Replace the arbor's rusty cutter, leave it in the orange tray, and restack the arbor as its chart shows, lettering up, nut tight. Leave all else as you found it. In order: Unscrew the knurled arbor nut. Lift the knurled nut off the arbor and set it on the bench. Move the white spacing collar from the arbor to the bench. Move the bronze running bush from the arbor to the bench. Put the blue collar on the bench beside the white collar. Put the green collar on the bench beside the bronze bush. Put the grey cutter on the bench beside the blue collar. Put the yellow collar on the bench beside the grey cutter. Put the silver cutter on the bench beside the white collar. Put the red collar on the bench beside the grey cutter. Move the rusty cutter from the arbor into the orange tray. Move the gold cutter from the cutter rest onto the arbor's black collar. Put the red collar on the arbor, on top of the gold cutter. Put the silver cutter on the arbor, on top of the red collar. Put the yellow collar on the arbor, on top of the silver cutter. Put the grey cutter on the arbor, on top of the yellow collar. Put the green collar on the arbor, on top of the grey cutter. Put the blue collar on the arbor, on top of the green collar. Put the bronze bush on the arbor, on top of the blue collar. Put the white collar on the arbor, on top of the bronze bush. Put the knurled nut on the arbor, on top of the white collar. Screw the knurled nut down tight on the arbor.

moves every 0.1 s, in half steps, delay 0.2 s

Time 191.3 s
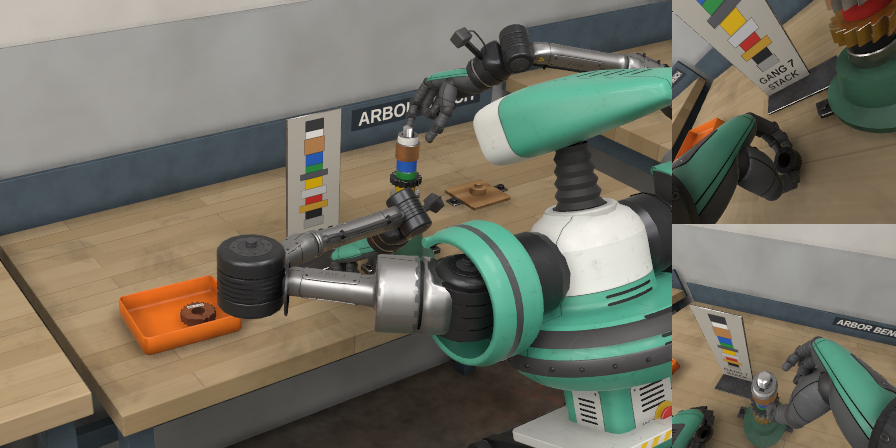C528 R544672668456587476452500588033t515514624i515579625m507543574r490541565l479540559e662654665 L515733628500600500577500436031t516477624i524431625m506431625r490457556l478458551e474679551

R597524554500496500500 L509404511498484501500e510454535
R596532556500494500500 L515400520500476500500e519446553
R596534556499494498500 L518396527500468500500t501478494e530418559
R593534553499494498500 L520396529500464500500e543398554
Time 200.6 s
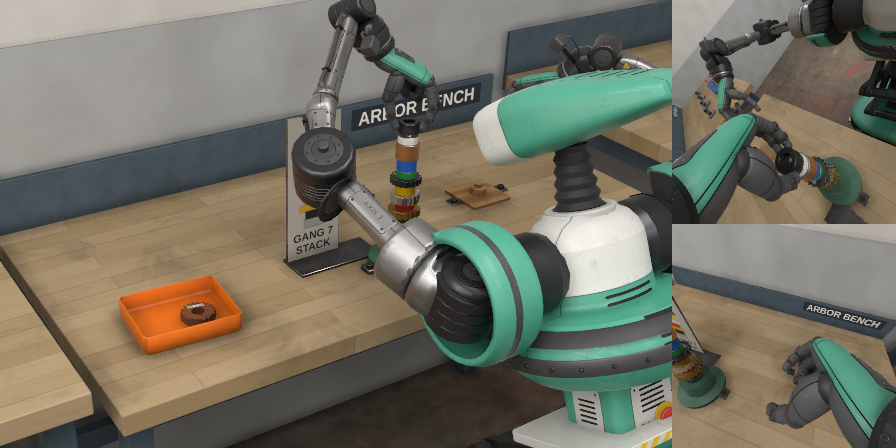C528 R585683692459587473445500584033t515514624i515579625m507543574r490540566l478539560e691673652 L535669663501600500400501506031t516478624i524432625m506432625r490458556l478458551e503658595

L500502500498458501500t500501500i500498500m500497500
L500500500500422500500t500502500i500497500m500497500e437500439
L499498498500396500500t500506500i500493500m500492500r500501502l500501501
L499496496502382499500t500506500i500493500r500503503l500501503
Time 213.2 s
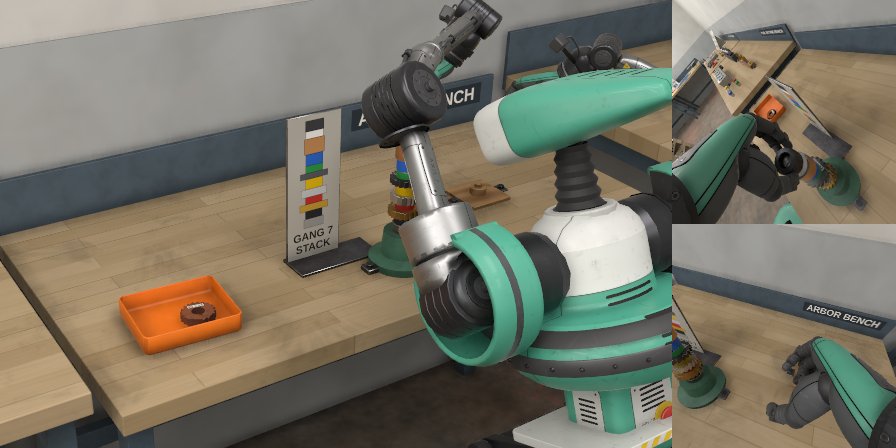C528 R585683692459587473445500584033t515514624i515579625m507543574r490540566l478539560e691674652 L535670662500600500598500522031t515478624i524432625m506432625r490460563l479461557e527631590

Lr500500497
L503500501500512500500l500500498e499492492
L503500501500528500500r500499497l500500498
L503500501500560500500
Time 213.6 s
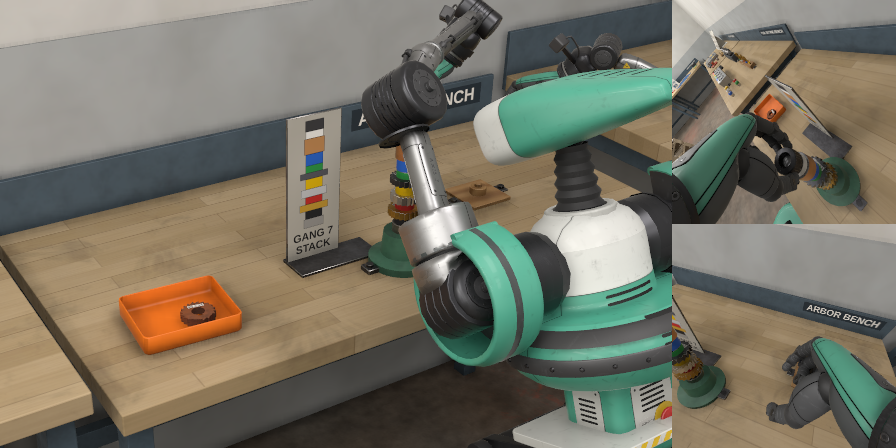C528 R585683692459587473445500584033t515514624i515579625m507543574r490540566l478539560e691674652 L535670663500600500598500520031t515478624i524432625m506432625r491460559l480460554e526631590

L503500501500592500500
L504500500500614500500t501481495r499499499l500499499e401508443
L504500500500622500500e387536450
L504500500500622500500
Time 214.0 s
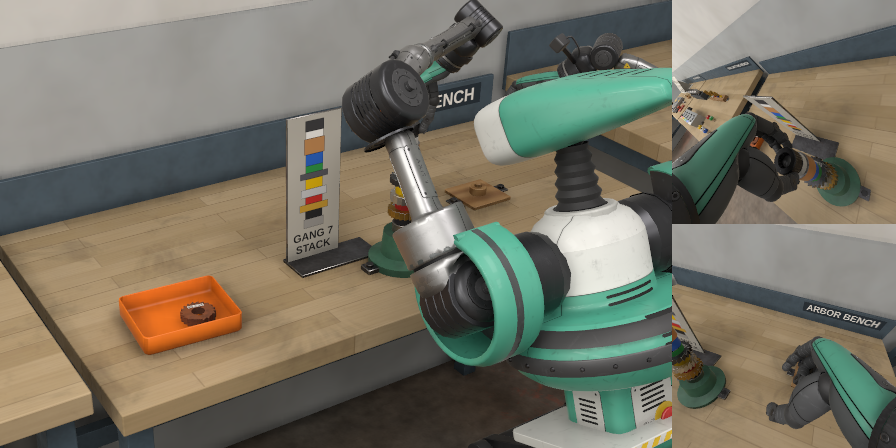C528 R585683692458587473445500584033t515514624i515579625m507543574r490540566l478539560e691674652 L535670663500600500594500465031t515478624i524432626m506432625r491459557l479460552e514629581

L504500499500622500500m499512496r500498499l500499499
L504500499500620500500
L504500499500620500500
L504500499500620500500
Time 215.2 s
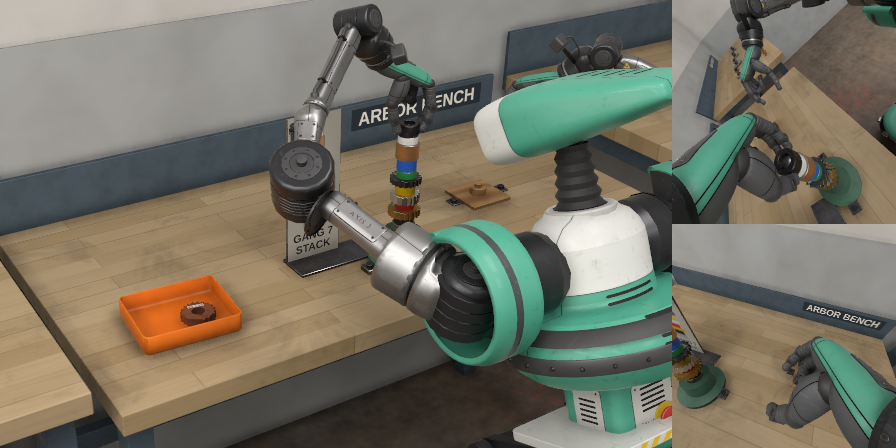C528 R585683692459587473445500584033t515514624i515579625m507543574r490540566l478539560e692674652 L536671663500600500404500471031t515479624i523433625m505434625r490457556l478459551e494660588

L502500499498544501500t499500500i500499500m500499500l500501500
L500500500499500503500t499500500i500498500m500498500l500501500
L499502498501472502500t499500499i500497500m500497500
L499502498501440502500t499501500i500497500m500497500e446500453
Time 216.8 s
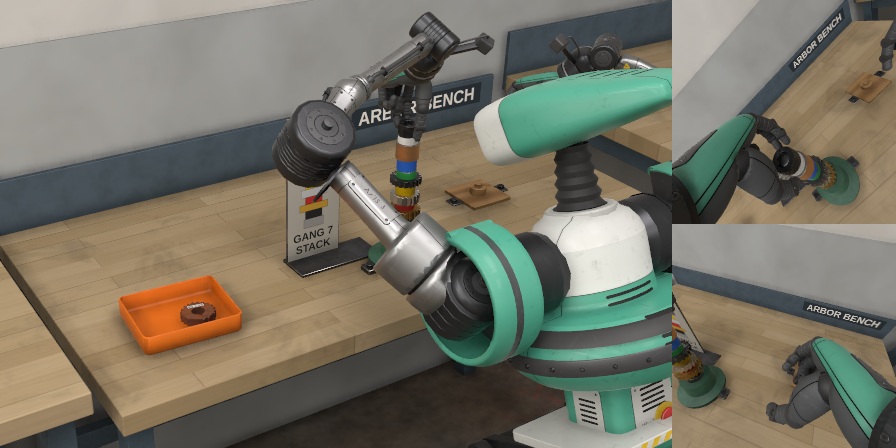C528 R585683692459587473445500584033t515514624i515579625m507543574r490540566l478539560e691674652 L535671663501600500553499415048t515485624i524422626m506422625r490459565l478461559e498637573

L500498500498380501500
L500500500498380501500t500495500i500505500m500505500
L502502499498380501500t500496500i500506500m500505500e607490558
L502500499498412501500t500496500i500506500m500505500e593484534
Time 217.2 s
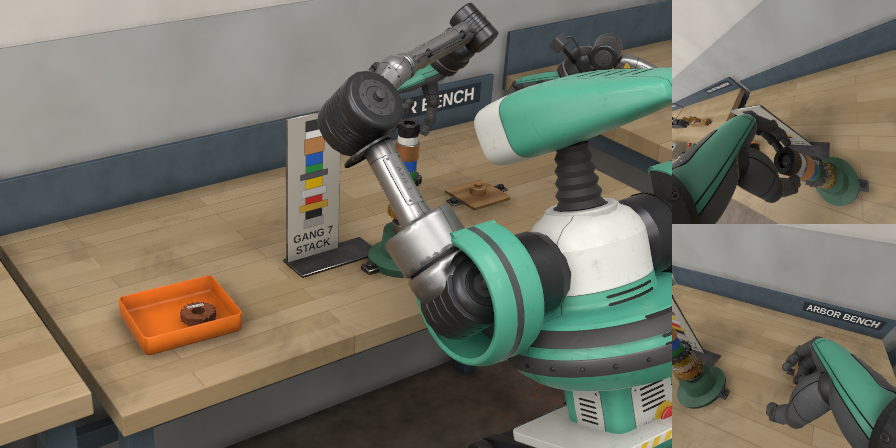C528 R585683692459587473445500584033t515514624i515579625m507543574r490540566l478539560e691674652 L535671663501600500598499482039t515480624i524426626m506427625r490460566l478461559e515633586

L503494497500458500500t500501500i500506500m500505500
L501498497500490500500t500500499i500501500m500501500
Lt501492498i499505498m500505498r500500499l501500499
Lt501483497i499509498m500508497r500500497l501500497
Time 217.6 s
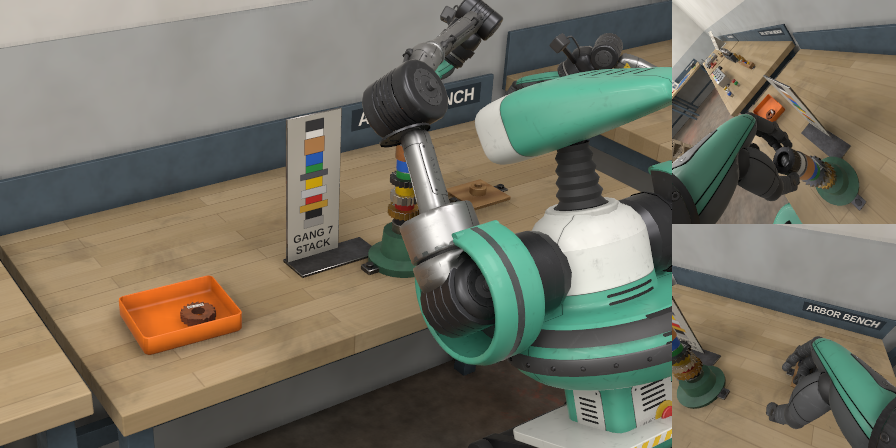C528 R585683692459587473445500584033t515514624i515579625m507543574r490540566l478539560e692673652 L535671663500600500598500522035t515480624i524431626m506430626r490460566l478461559e527631590

L504498499500506500500t501485497i499508498
L501498497500520500500r500500497
L501498497500542500500t501487497i498509498m500508497r500500497l501500497
L502498499500574500500t500485497m499509497e449484454
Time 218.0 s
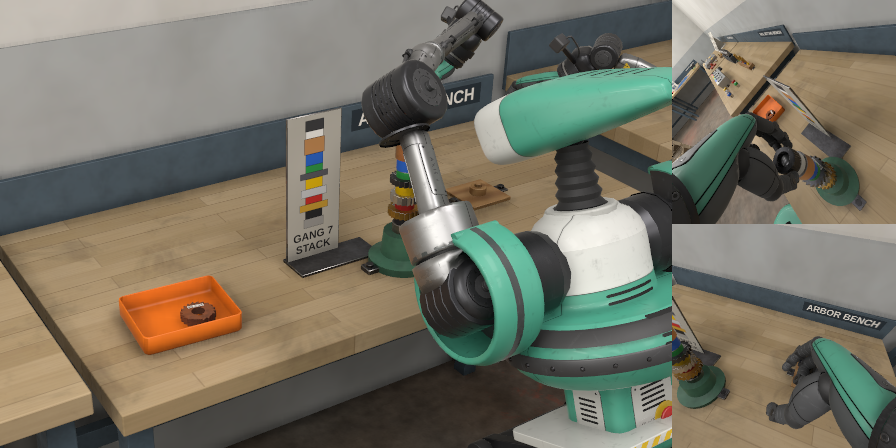C528 R585683692459587473445500584033t515514624i515579625m507543574r490540566l478539560e691673652 L535671663500600500599500516031t516477624i524431626m506430625r490460563l479461557e526630589

L502500499498604501500t500484497i498510498r500500497e417500445
L502498499498618501500t500482496i499511497m500510497r500500497l500500498
L502500499500620500500t500481495i499512497m500511496e388546452
L502500499500620500500r500499497l500499498
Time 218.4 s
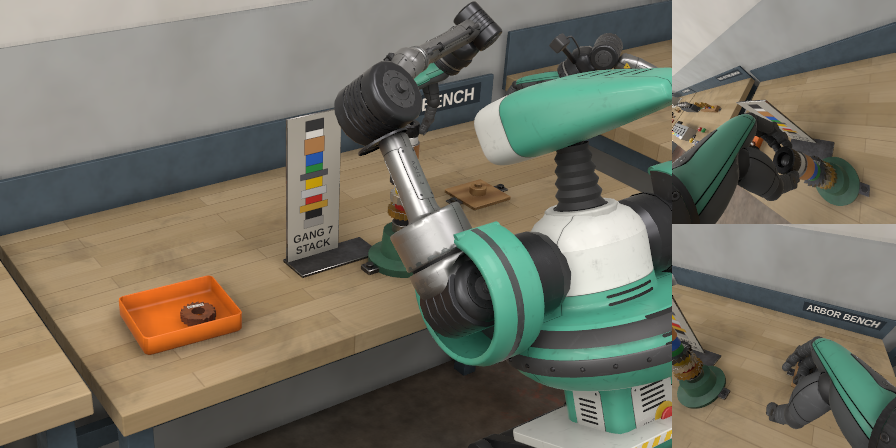C528 R585683692459587473445500584033t515514624i515579625m507543574r490540566l478539560e691674652 L535671663500600499589500455031t516476624i524431626m506430625r491460560l479461554e511630580

L501500497500620500500
L502500499500620500500
L502500499500618500500r499499499l500499499
L502500499500620500500e457564496
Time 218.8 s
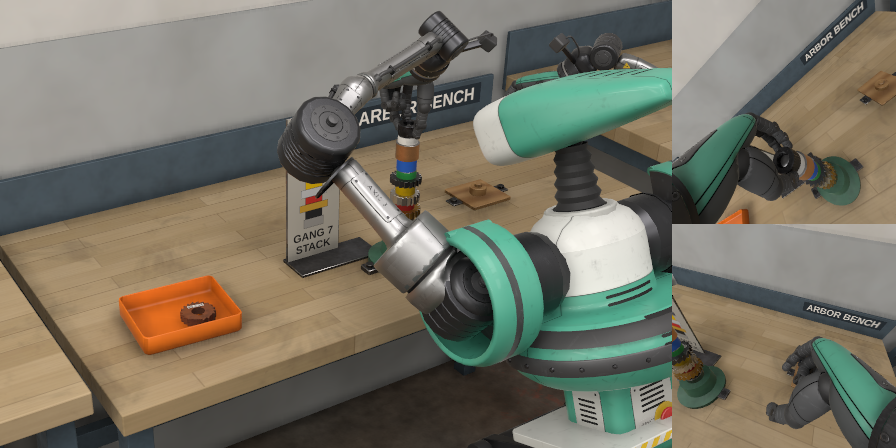C528 R585683692459587473445500584033t515514624i515579625m507543574r490540566l478539560e691674652 L535671663500600499527499404031t515476624i524432625m506430625r491459557l479460552e493643572

L502500499500620500500
L502500499500620500500r500499499l500499499
L502500499501620502500
L503500501501620502500e531532567
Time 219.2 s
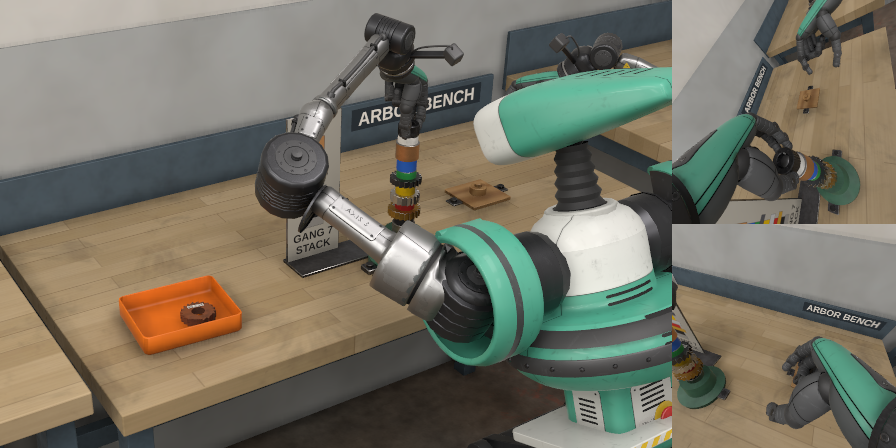C528 R585683692459587473445500584033t515514624i515579625m507543574r490540566l478539560e692674652 L535671662500600499448499415031t515477624i524432625m506431625r490459557l479459551e487655575

L503502501500620500500
L503500501498622501500t500479494i498509497m500509497r500499500e575500584
L504502500498608501500t499486497i499506498m500505498
L504500500501568502500t500497500i500501500m500501500r499500500
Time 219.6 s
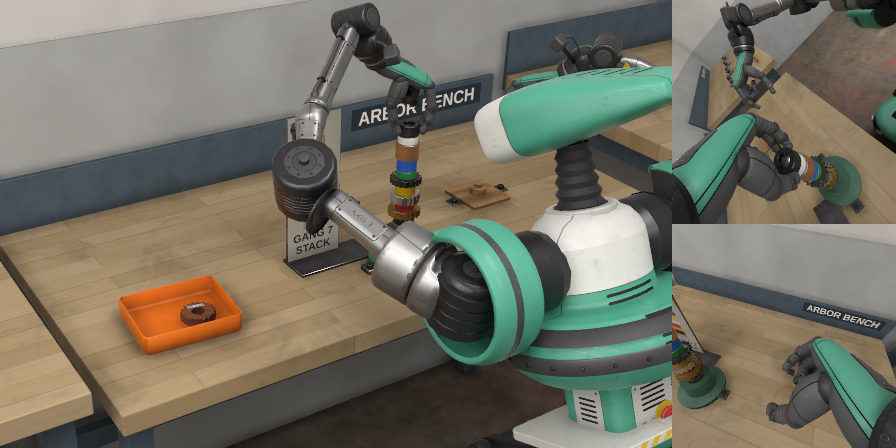C528 R585683692459587473445500584033t515514624i515579625m507543574r490540566l478539560e692673652 L535671662501600500402501481031t516478624i524433625m506432625r490458556l478458551e495660589

L504498500501522502500t499500500i500499500m500499500r500501500
L502500499499486503500t499501500i500498500m500498500
L502502499499458503500t498501500i500498500m500497500e465496467
L500502500499424503500t499501499i500497500m500496500
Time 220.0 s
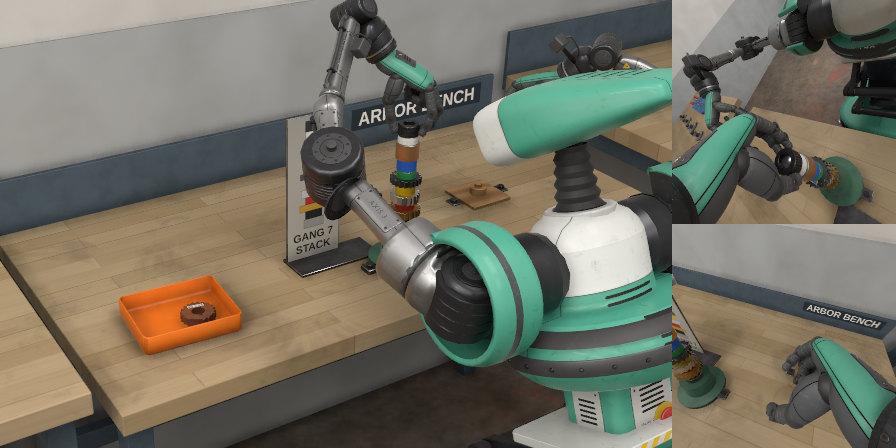C528 R585683692459587473445500584033t515514624i515579625m507543574r490540566l478539560e691674652 L536671662501600501400501506035t517481625i524432625m506431625r490458556l478458551e501659595

L499498498500396500500t499505499i500491500m500492500r500501502l500501501
L499502496499382498500t500505499r500501506l500501503e436488416
L500498500501378497500t499504500l501502506
L500498500502378499500t500500501l500501504e478452429
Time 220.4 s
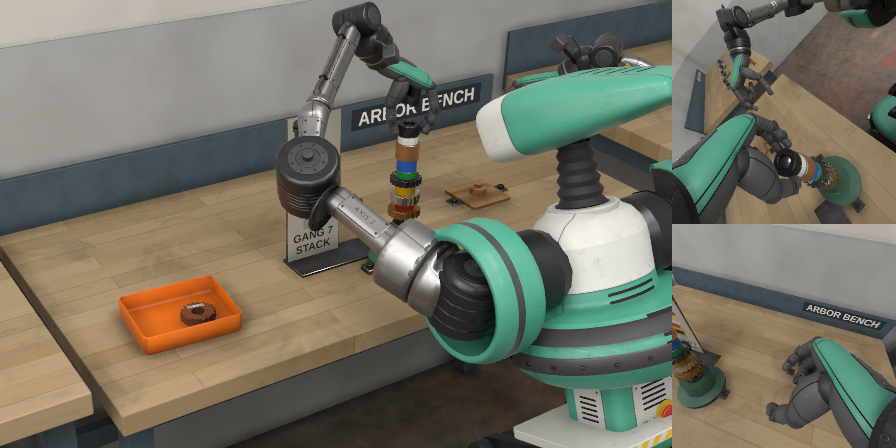C528 R585683692459587473445500584033t515514624i515579625m507543574r490540566l478539560e692673652 L536671663500600500416500446046t515485624i524424625m506424625r490459558l478459552e490658581

L500496500502380499500r500500502
L499498498500380500500r500500502l500500502
L500498500500380500500t500499500m501499500e538428487
L500498500500380500500r500500502
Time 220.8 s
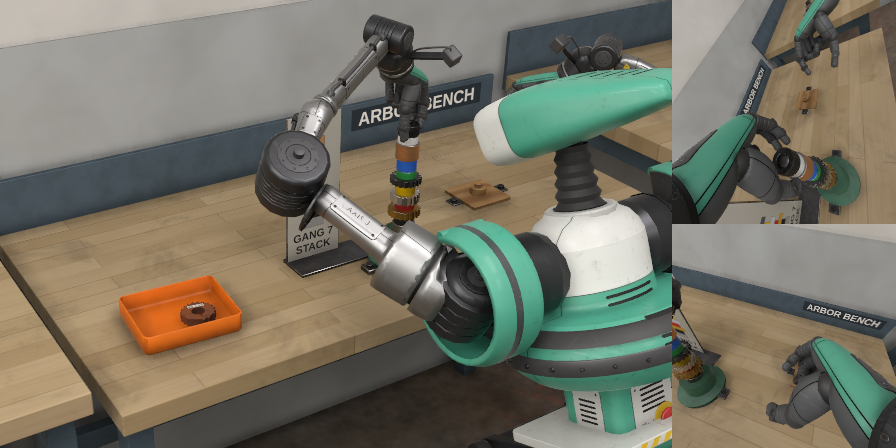C528 R585683692459587473445500584033t515514624i515579625m507543574r490540566l478539560e691674652 L535671663500600499484499401048t515485625i524422625m506422625r490460563l478460556e488648570

L500498500501380502500r500500502l500500502e561446534
L500498500501378502500
L498500501500378500500t500496500i500504500m500504500l500501502
L498500501500378500500t500495500i500505500m500505500r500500501e594468561
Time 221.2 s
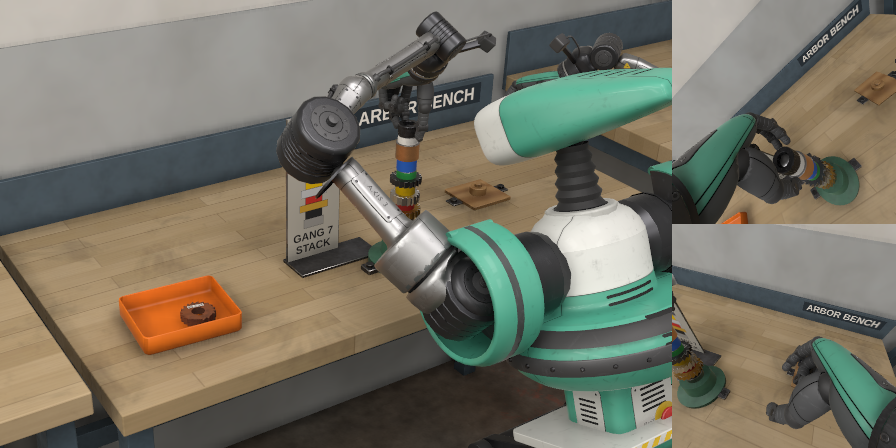C528 R585683692459587473445500584033t515514624i515579625m507543574r490540566l478539560e692673652 L535671663501600500561500421048t515485625i524422625m507422625r490460565l478460558e499637575

L499500498498380501500t500495500
L501500497498380501500t500495500i500505500m500504500e603490564
L501500497498392501500t500496500i500505500m500504500e606486548
L502498499498434501500t500496500i500505500m500504500
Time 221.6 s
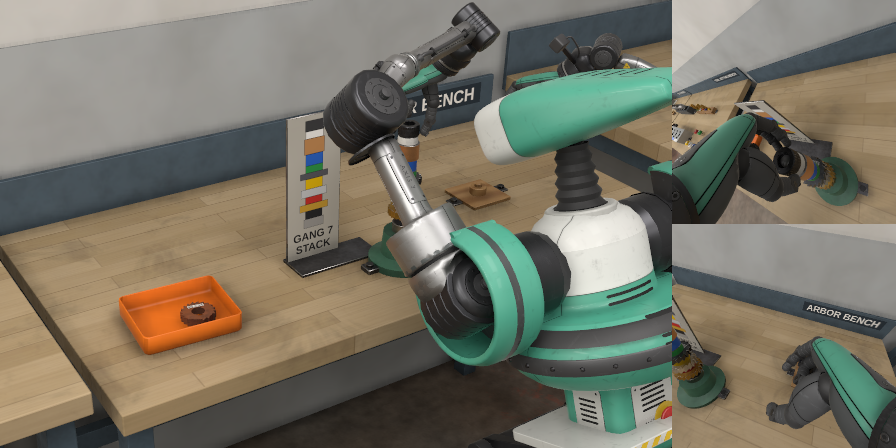C528 R585683692459587473445500584033t515514624i515579625m507543574r490540566l478539560e691674652 L535671663501600500600499492038t515480625i524427625m507427625r490460566l478461560e517633587

Lt499500500i500505500m500505500
L501498497500498500500t500497500i499501500m500501500
L501498497t500489498i499505499m499505499r500500498l501499498
Lt501480495i498508498m499507497r500500497
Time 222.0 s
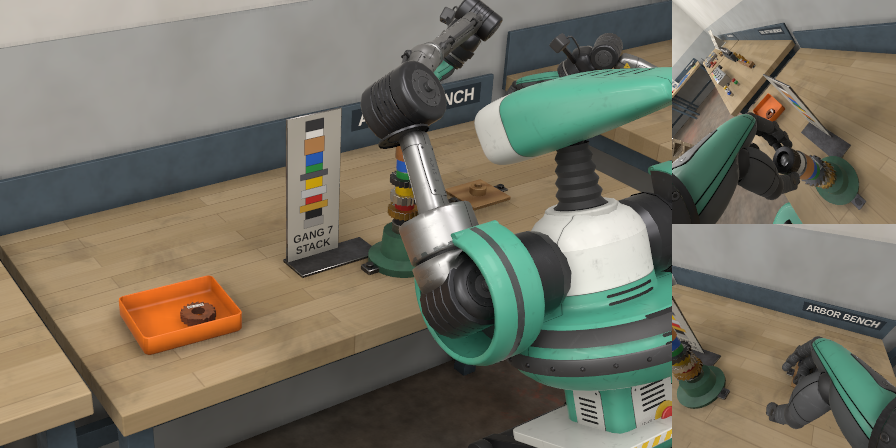C528 R585683692459587473445500584033t515514624i515579625m507543574r490540566l478539560e691674652 L535671663500600500598500521034t515479625i524431626m507429626r490460566l478461560e526631591

Lt501483495i499508498l501499497
L499498498500510500500t501483496i499509498m500508497r500500497
L499498498500526500500t501482495i499510497m500509497r500500497l500500498e486488482
L499498498500560500500t501480494i498511497m500510497l500500498
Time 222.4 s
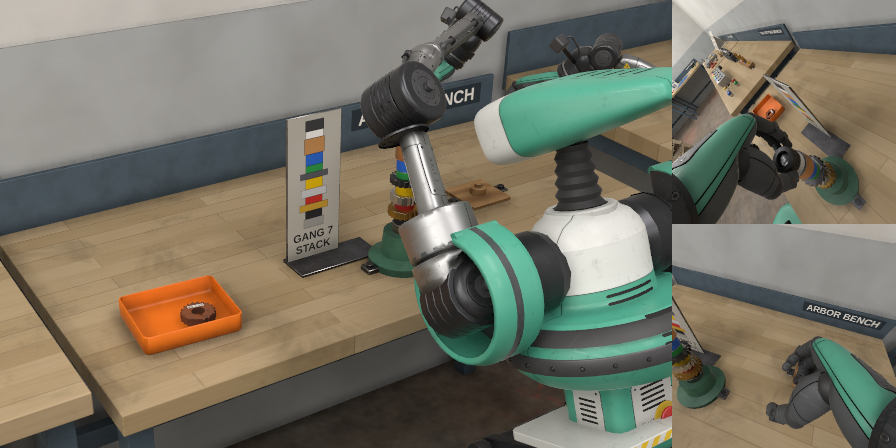C528 R585683692459587473445500584033t515514624i515579625m507543574r490540566l478539560e692674652 L535671663500600500598500519031t515476624i524430626m506429625r490460563l479460557e526631590

L499500498498592501500r500500497l500500498
L501500497498612501500m500509497l500499498e402510445
L502498499500618500500r499500497l500499498
L502498499500620500500e389556454
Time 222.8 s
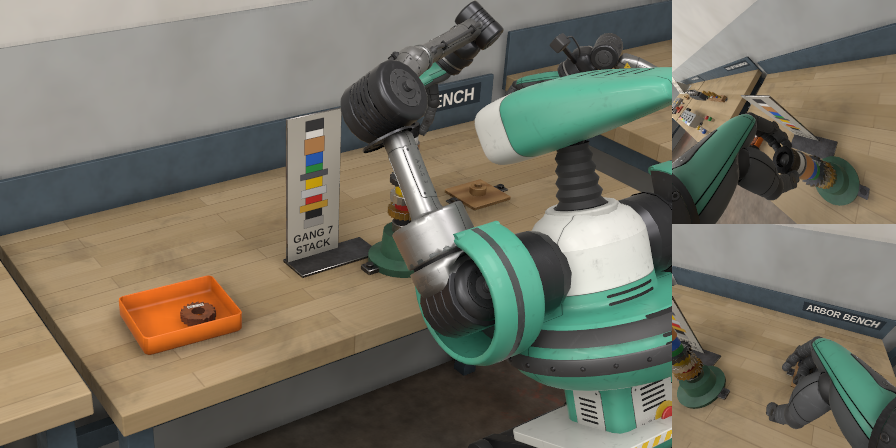C528 R585683692458587473445500584033t515514624i515579625m507543574r490540566l478539560e692673652 L535671663500600499594500465031t516476624i523431625m506430625r491460560l479460554e514630581

L500500500500622500500r500499498l500499498
L500500500500620500500
L500498500500620500500e432566469
L502498499500620500500i499510497r500499499l500499499
